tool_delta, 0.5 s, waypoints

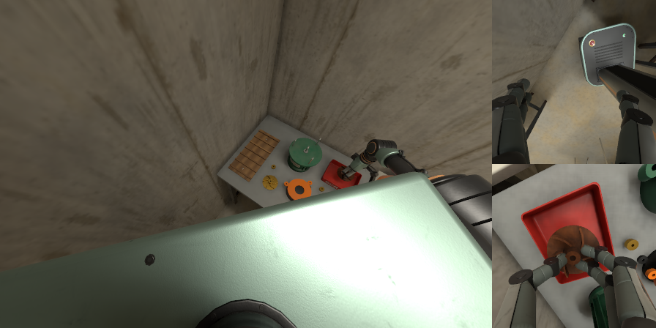R 520 780 332, -1 100 1, -80 0 -60, 14, tips 0 -17 143, 12 18 145, -12 9 145. L -273 813 -107, 0 100 0, 100 0 -4, 126, tips 0 75 146, 12 -74 147, -12 -74 147. Base. Camera 867, 0 90 44, 100 0 0

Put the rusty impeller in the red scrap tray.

R502499502500500500486t500532481i500467482m500470482 L500500500t500500500i500500500m500500500 B500500500
